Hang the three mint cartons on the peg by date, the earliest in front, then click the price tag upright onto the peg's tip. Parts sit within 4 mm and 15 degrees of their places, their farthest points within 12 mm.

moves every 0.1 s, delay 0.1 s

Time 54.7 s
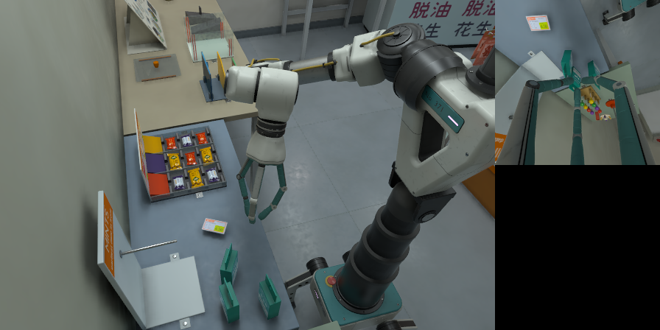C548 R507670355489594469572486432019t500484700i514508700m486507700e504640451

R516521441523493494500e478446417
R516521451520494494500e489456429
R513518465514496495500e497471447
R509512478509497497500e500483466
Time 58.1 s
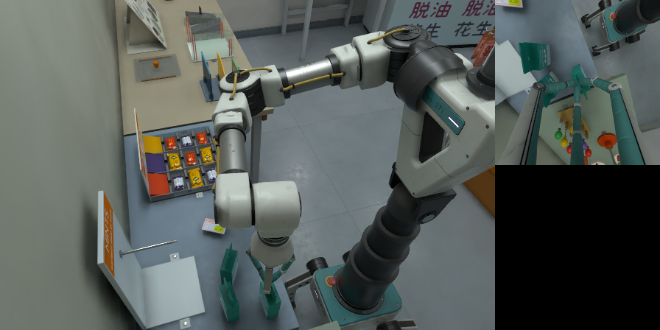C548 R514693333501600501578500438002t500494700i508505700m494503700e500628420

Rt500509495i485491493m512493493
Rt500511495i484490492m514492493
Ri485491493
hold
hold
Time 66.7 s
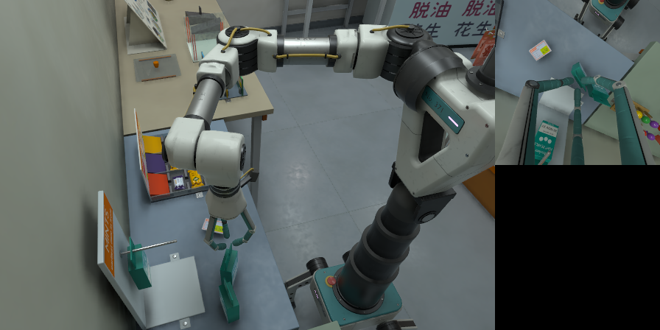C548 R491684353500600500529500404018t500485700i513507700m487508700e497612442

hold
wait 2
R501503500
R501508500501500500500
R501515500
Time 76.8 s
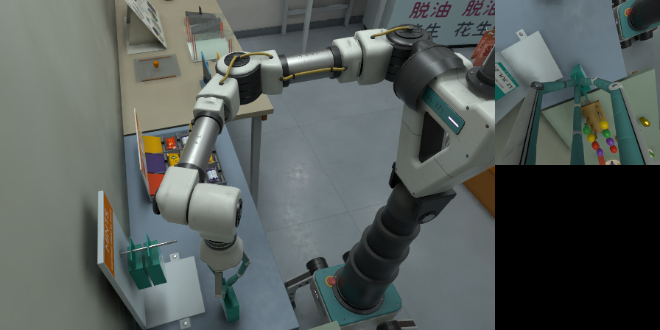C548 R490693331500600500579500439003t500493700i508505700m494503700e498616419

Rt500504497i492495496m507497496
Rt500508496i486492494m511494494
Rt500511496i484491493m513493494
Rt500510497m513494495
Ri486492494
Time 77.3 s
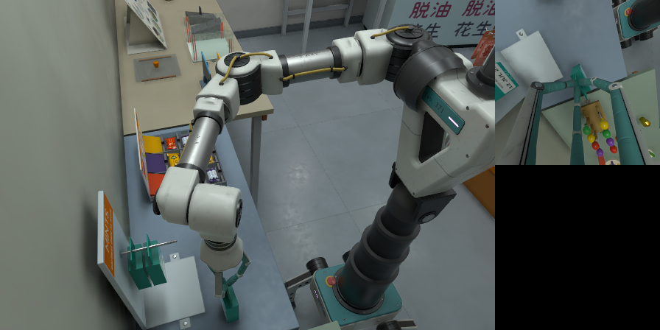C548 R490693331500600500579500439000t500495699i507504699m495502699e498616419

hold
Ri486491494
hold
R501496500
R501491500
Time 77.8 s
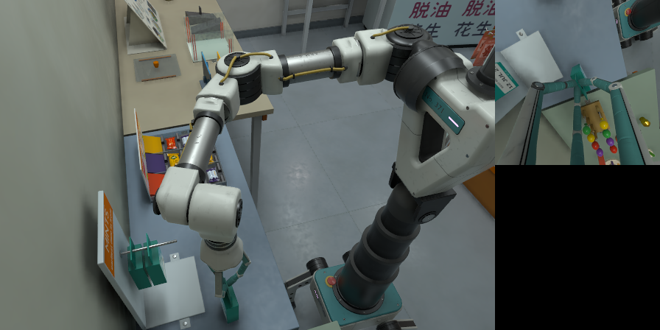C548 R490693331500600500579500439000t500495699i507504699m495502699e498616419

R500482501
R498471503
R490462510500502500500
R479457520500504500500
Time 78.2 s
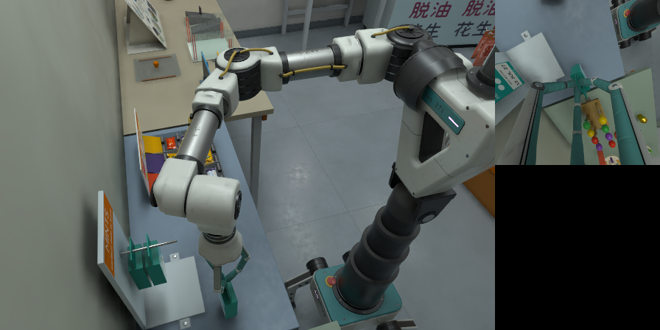C548 R489685332500600500579500438000t500495699i507504699m495502699e498612421

R468456530500505500500m513495495
R462458536500506500500
R462462535501506500500
R465467528501505500500
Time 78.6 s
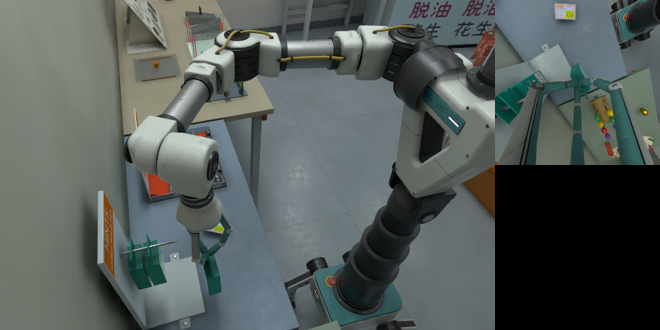C548 R477671343500600500574500433000t500495699i507504699m495503699e497605430

R472474517501504500500
R479481507
R488489501
R495494499
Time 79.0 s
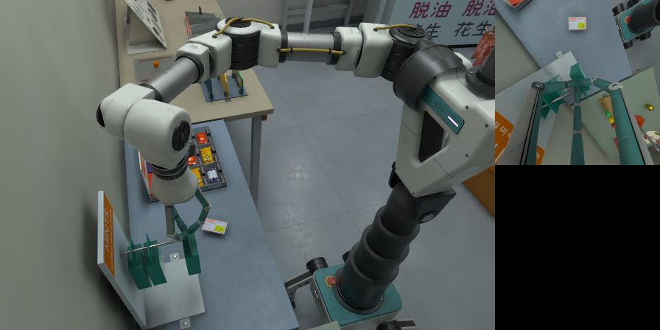C548 R468664348501600500572500431000t500495699i507504699m495503699e497601431

R499497499
hold
hold
hold
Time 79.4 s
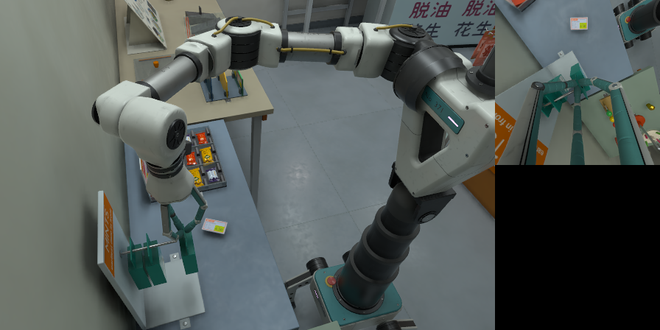C548 R468663348500600501572500431000t500495699i507504699m495503699e497601430

hold
Rt501508497m513496495
hold
hold
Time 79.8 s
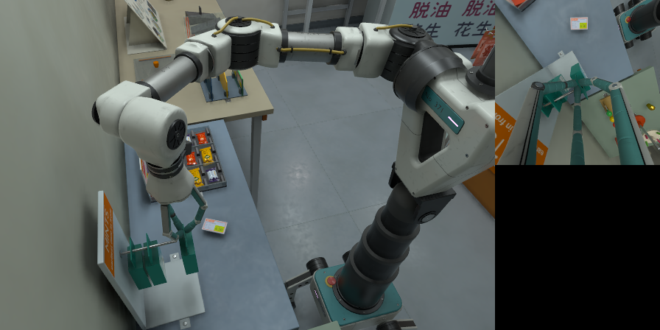C548 R468663348500600501572500431000t500495699i507504699m495503699e497601430

R498499498500499500500
R494499497
R489499495
R485499495500499500500
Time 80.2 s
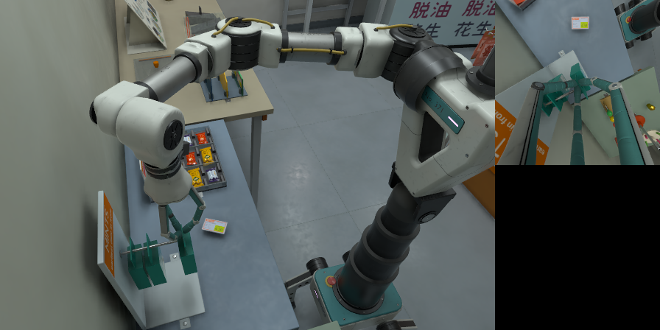C548 R465663347501600501573500431000t500495699i507504699m495503699e497601429

R482499494
R482499494
R484498494
R489499495t501506497i489493495m510497496
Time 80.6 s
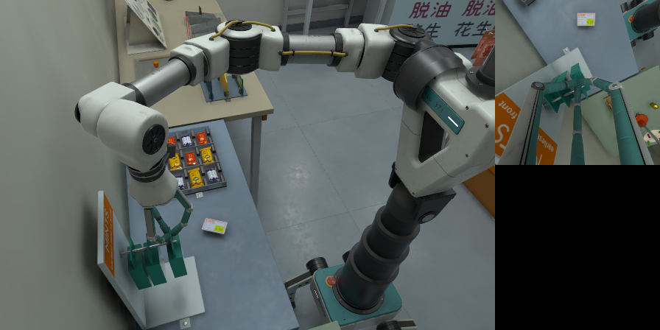C548 R459663345501600501573500432000t500495699i507504699m495503699e497601425

R494500497t500502499i496498499m503499499
Rt500499500i501500500m499500500
Rt500499500i501501500m499501500
R501500499t500498500i501501500m499501500
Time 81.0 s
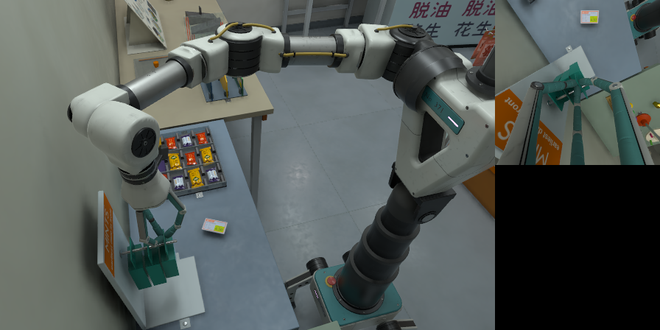C548 R457664345501600501573500432003t500493699i509505700m494503699e498601423

Rt500498500i501501500m498502500
Rt500494501i504502500m494504500
R502499499t500494501i505502500m494504500
Rt500495500i503501499m495503500
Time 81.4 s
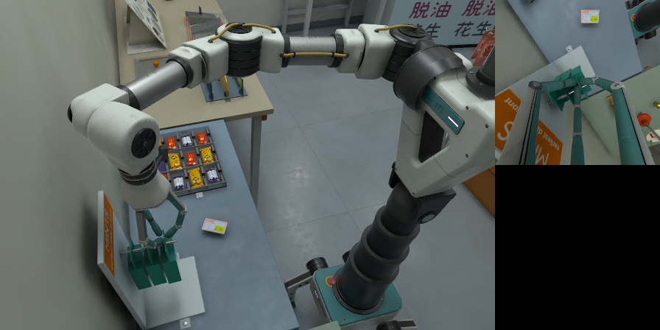C548 R457664345501600501573500432012t500488699i512507700m491505699e498601423

Rt500497500i501500500m495503501
Rm495503501
hold
Rm495504502
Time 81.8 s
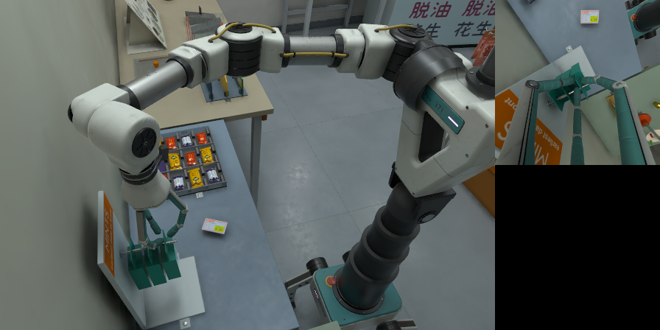C548 R457664345500600501573500432016t500485699i513507700m489506698e498601423

Rm495504502
hold
Rm494504502
R502496499m494505502
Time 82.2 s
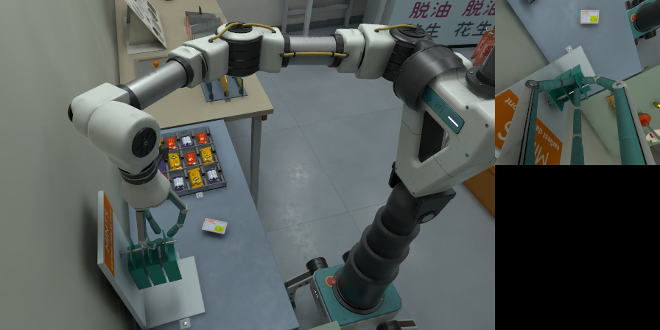C548 R457664345500600501573500432016t500485699i513507700m488506698e498601423

R502490499t500499500i501501499m493506502
R502484500t500493500i506504500m487509502
R503479501500499500500t500488500i511506500m490505500
R510480508500497500500t500484500i514508500m490505499
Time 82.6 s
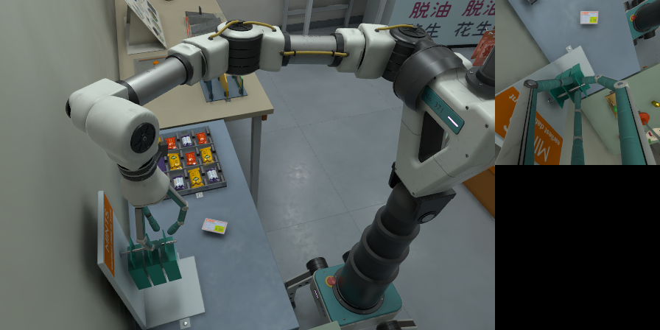C548 R457660345501600500573500432035t500478699i519511700m476514701e498599423

R520485517500495501500t500485500i513508500m491504499
R527500528500492501500
R529517536500488500500m497502500
R525534540500487499500
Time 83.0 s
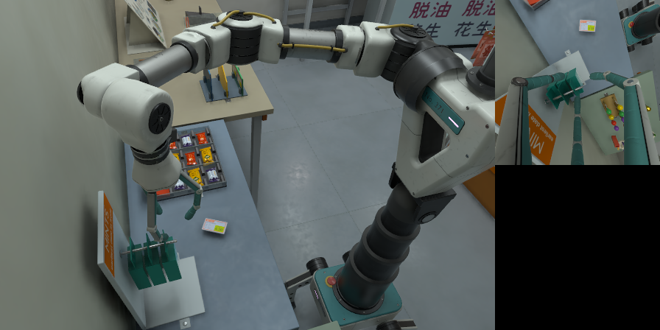C548 R464659353499600500579501439061t500463699i531518700m468518700e497599435

R519546540500486499500
R515552538500486500500e504526544
R513554537500486500500e506526541
R513554536500486500500e508525540
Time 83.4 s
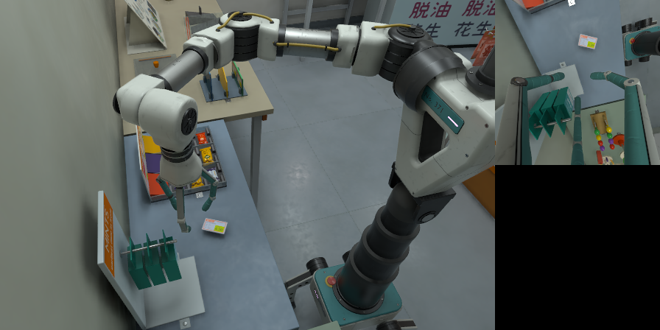C548 R470675366499600500588501452061t500463699i532519700m468519700e498607451

R513555536500487499500
R513555537500487499500
R512555537500487500500
R511552533500488500500
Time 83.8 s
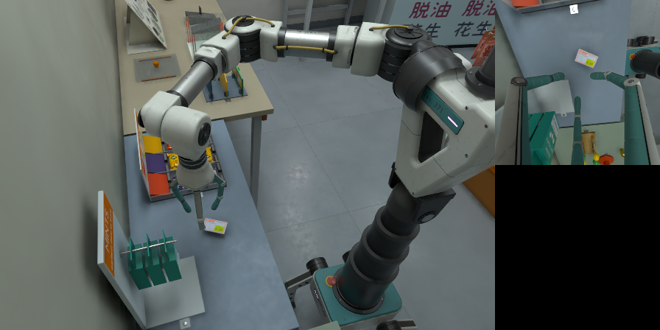C548 R474694379500600500594500467061t500463699i532519700m468519700e502616463

R509548527500489500500
R507538517500492500500
R504528509500495500500
R502516502
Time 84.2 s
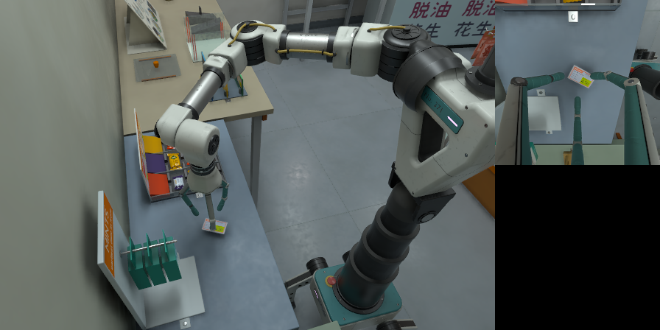C548 R476709387500600499597500477061t500463699i532519700m468519700e505622469

hold
R501501499
hold
hold
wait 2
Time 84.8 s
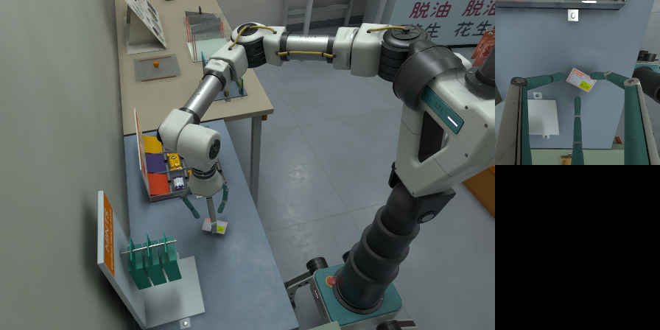C548 R476711387500600499597500477061t500463699i532519700m468519700e505623470

hold
R501503499501499500500
R501508500
R501515500
R501519500t500502500i498498500m502498500
R501519500t500505500i496497500m504497500
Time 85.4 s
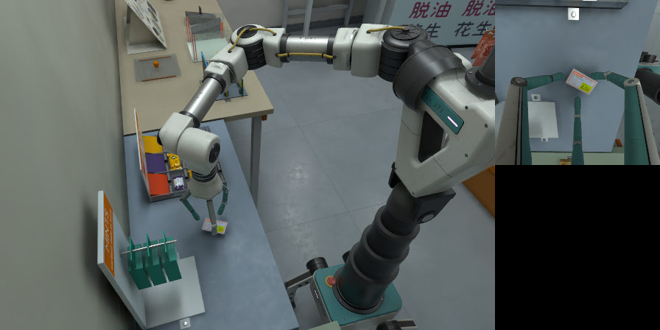C548 R476715387500600500598500478060t500463699i531518700m468518700e505625469

R501515500i496497500m504497500
R501508499500500501500t500505500i495498500m505498500
Rt500505500i496498500m504498500
R502500499t500503499i495497499m505497499
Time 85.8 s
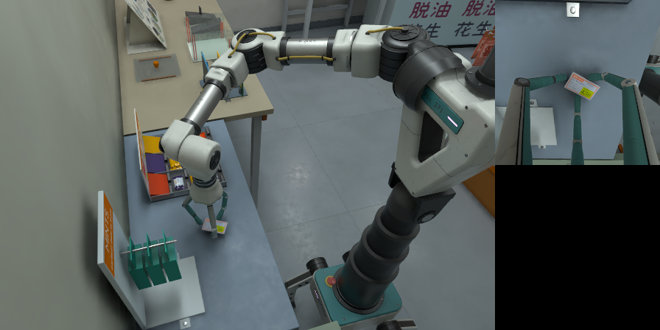C548 R476719387500600500598500478048t500470699i526515700m474515700e506627468

Rt500504499i494497498m506497498
Rt500504499i494497498m506497498
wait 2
Rt500502500
hold
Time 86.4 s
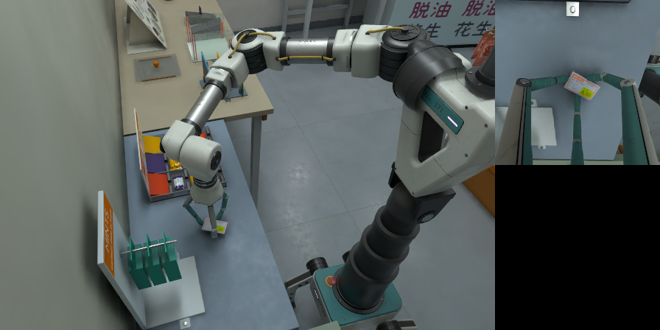C548 R476720387500600500598500478044t500472699i525514699m475514699e506627468

hold
hold
R501494499501499501500
R502488497502498502500
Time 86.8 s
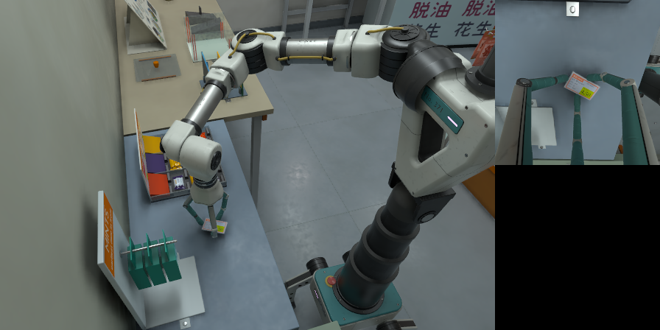C548 R476719387500600501598501478044t500472699i525514699m475514699e506627468

R504480494504495505500
R506474491507491509500e492481487
R508471487512486514500
R510471484516482517500
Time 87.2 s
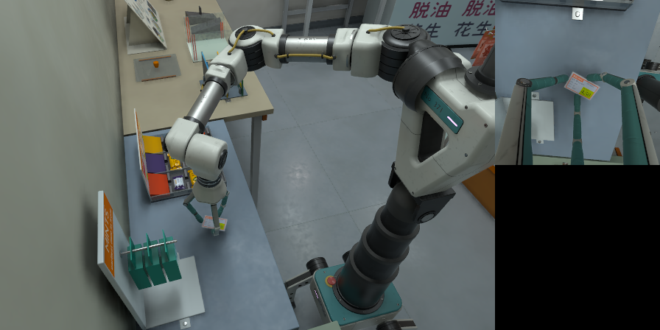C548 R477712385490599507599511488044t500472699i525514699m475514699e503622464

R511473481519480519500
R511474479521480520500
R512474477523481520500
R512475476524481519500
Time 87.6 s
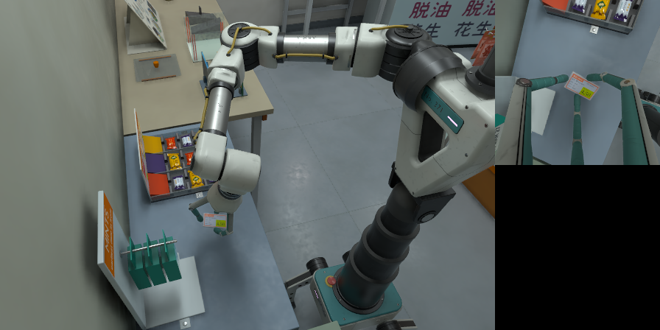C548 R478703380465590524593532516044t500472699i525514699m475514699e498614447

R513476474525481518500e495475428
R513476473525481517500e502467420
R513475472525481517500e509457415
R513475471524480517500e518454414
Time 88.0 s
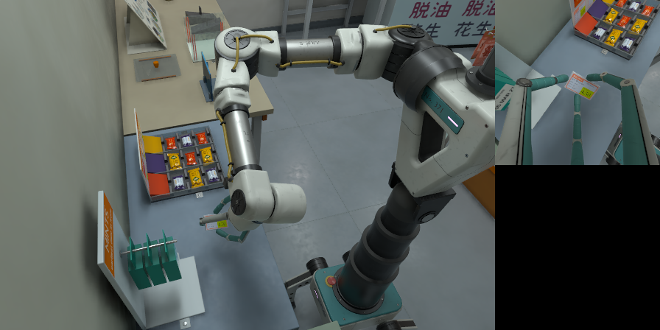C548 R481694372441572537579541546044t500472699i525514699m475514699e498603420

R512475471522478516500e524455422
R512476471521476515500
R510477473519474514500
R509479476517473514500
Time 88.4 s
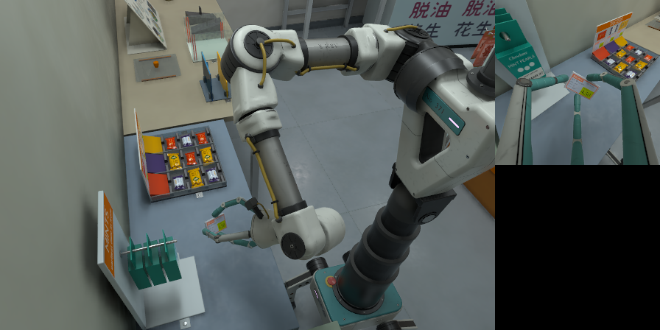C548 R483684361420549533554538575044t500472699i525514699m475514699e506591396

R507481479515472514500
R506484481515472514500
R505486482515472515500e517491474
R503488484515473516500e517494475
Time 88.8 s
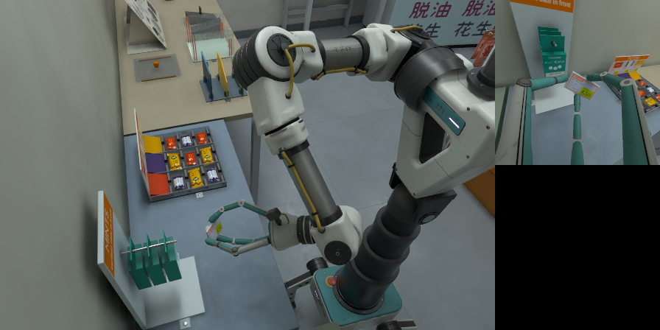C548 R483677353405530511520528594044t500472699i525514699m475514699e513585385

R501489486515474518500
R498490489515475519500t500503499i494499499m506499499e515500478
R496491490514477518500e509504485
R494492492513481516500e501507495
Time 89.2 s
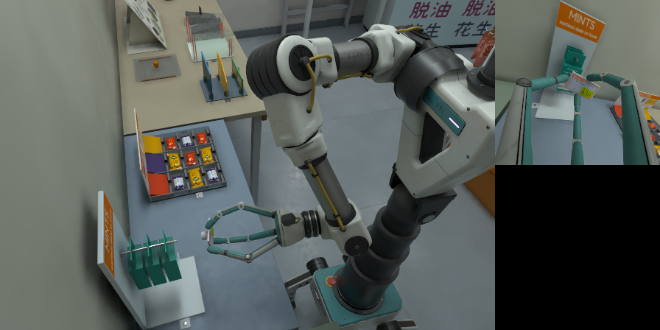C548 R482672347402510485487512598044t500473699i525514699m475514699e518585377

R494494494510486512500e497507501
R495496496507491509500e496506503
R498497498e497504503
hold
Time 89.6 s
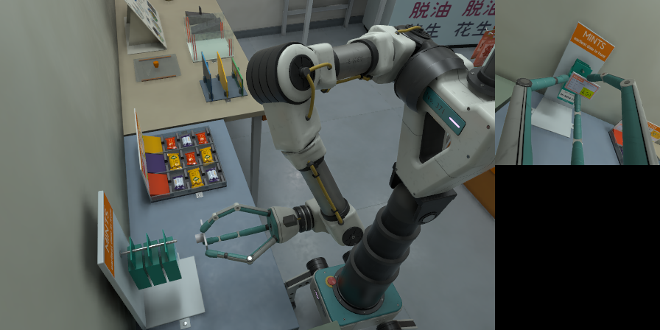C548 R480670345404501473473500596044t500473699i525515699m475514699e517587378

hold
hold
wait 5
R496496497
R490493495
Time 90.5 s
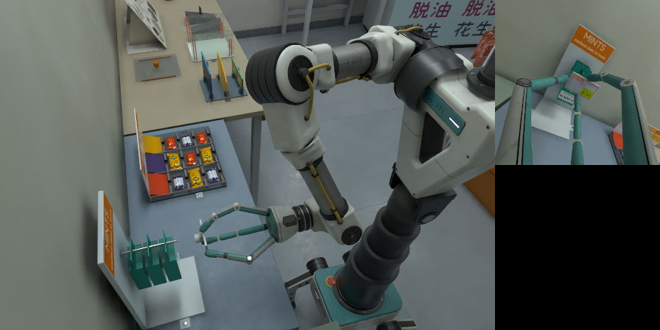C548 R480670345404500473473500596044t500473699i525515699m475514699e517587378

R486490493
R485490493
R487492494501500500500
R489495495
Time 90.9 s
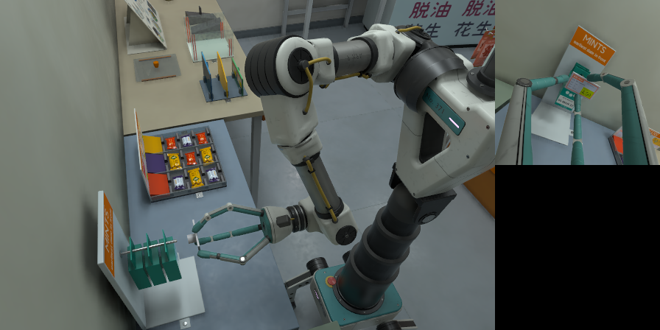C548 R476668343404500473473500596044t500473699i525515699m475514699e517583380

R492497497
R494498497
R495499498
R496499498
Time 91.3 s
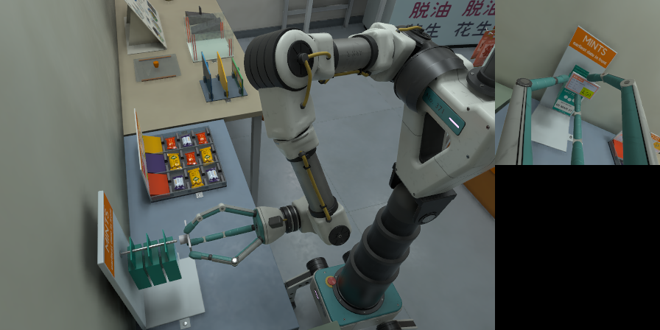C548 R472667342404501473473499596044t500473699i525515699m475514699e516582381

R497499498
hold
R500499498
hold
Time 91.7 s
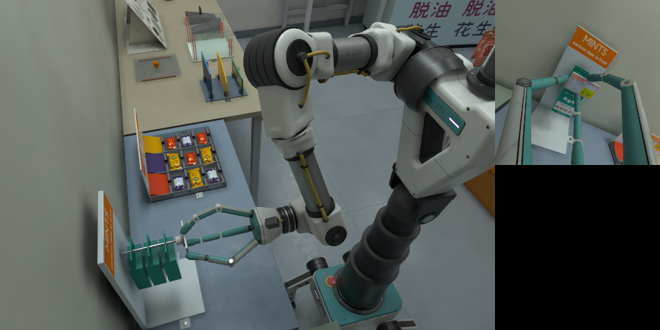C548 R471667342404500473473499596044t500473699i525515699m475514699e516582381

hold
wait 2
R499499499500501500500
R497499498
R495499498
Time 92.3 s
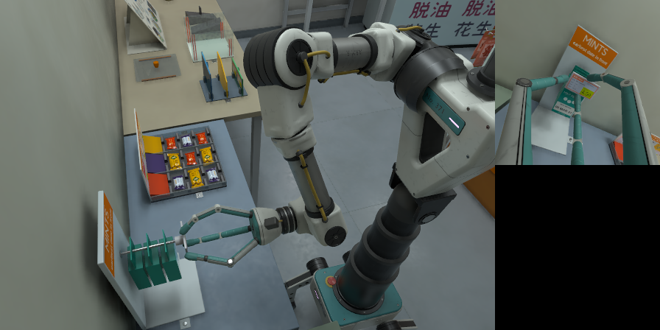C548 R470667342404501473473499596044t500473699i525515699m475515699e516582381

R494499498t500501500i496498500m505499500
R495499498i499499500m502500500
R496499498t500499500i501500500m499500500
Rt500499500i501501500
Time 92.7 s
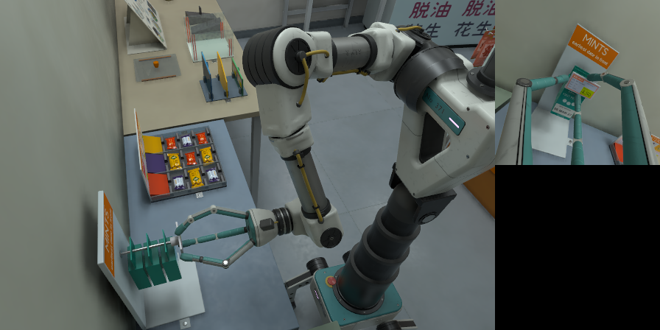C548 R468667341404501474474499596045t500473699i526515700m475515700e516582382

Rt500498500i501501500m498501500
Rt500497500i502502500m498501500
R501499499t500497500m498502500
Rt500497500m498501500
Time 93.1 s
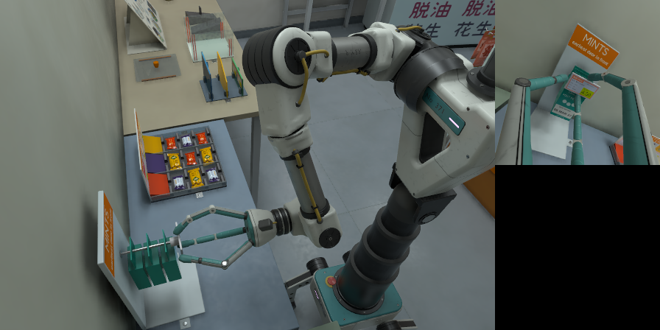C548 R468667341404501474474499596051t500469699i528516700m472516700e516582382

Ri501500500
Rt500498501i501500500
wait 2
R507499501500499501500
R511499503t500503500i497499500m502499500
R513499504t500509500i493496500m507496500
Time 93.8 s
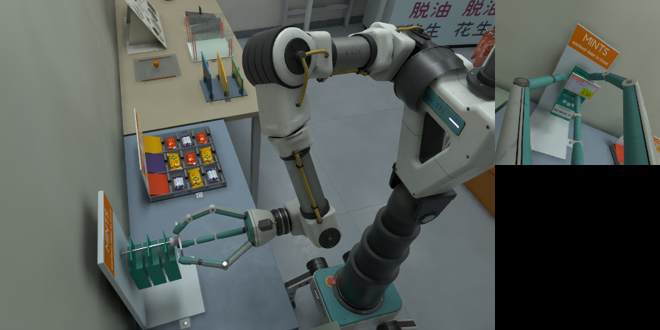C548 R468667341404500473473499596054t500467700i529517700m471517700e516582382

R511499504t500512500i490494500m510494500
R507499504t500512500i490494500m510494500
R504499505t500504499i495497499m505497499
R501498506t500515495i482489493m518490493
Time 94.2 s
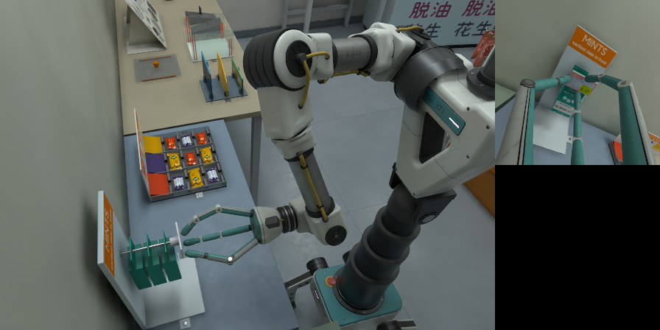C548 R471667343404500473473499596028t500480700i518510700m482510700e516583381

R498498506t500502500i497498500m503498500
R496498504t500509498i490494497m510494497
R496499501t500495503i507504504m493504504
R496499499
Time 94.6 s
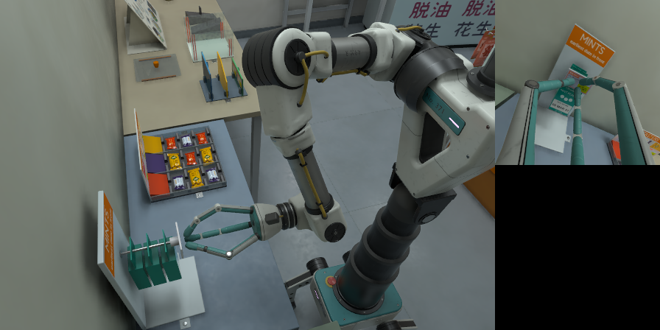C548 R471667345404500473473499596007t500489697i508504697m492505697e515582382

R495499498m494504503
R494499497t500498500
R492499497
R492499496
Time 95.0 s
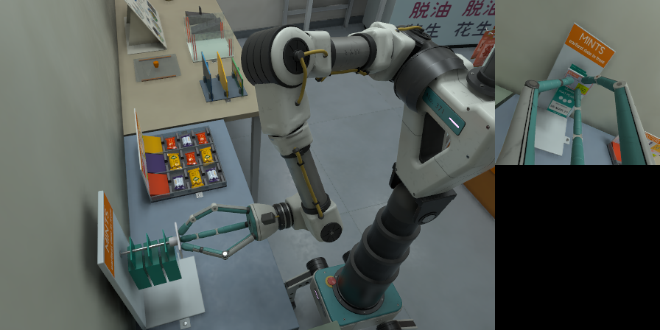C548 R469667344404500473473499596020t500484699i514508699m486508699e515582383

R491499496
R491499496
Rt500499501i500501501m499500501
hold
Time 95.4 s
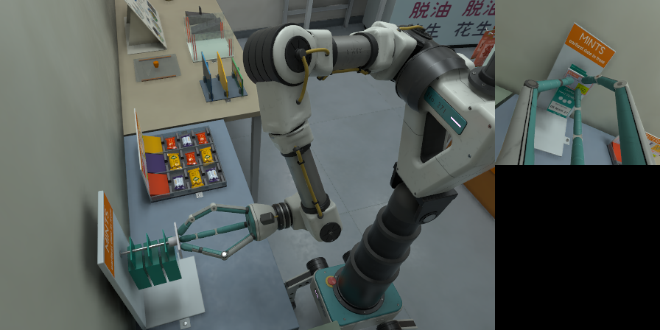C548 R469667344404500473473499596020t500484699i515508699m486508699e515582383

R492499497t500501500i497499500m503498500
R496499498t500506498i491495497m508495497
R500499499t500508498i489494497m511494497
R504499500t500501499i497498498m503498498
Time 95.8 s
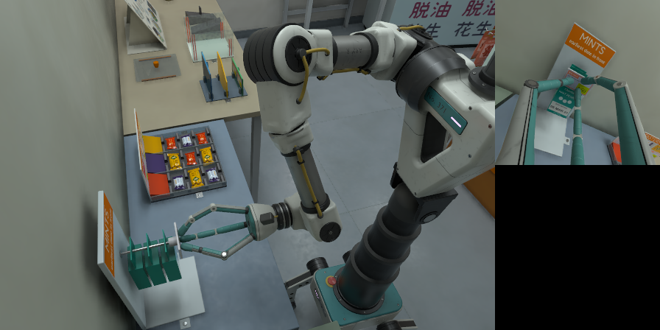C548 R468667344404500472472499596007t500487698i507504697m493504697e515582383

R507499501t500487501i514508502m486508502
R509499498t500477502i523513503m477513503
R509499494t500482502i519511503m481511503
R506499492t500491501
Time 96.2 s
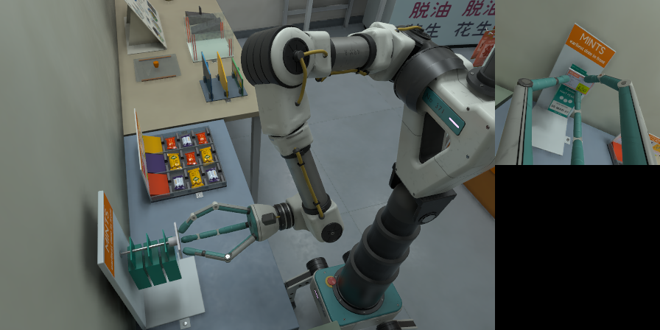C548 R470667344404500473473499596049t500468699i526515699m474515699e515582382

R502499493501500501500
R498499494i501501500
R495499496
R493499496
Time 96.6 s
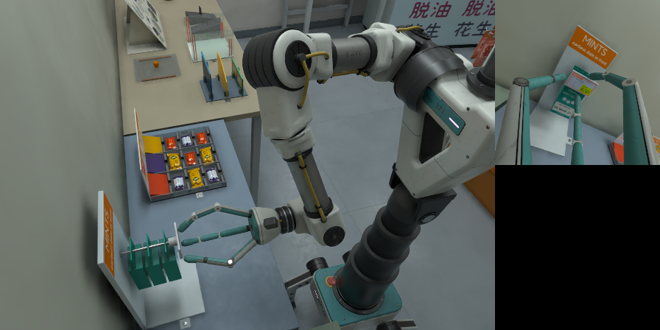C548 R470667342404499473473498596055t500466700i530517700m471517700e516583381

R493498497
R495498497
hold
R500499499
